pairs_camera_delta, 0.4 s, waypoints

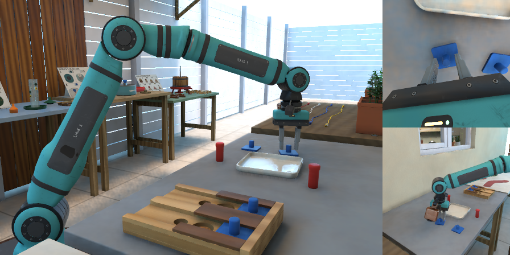R 332 62 1107, 0 98 19, -99 -2 11, 38. Camera 304, 0 -98 -19

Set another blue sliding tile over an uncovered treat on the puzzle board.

position x=-1 y=-10 z=-2 rotation rx=+0.0 ry=+0.2 rz=+0.2 grip=-29
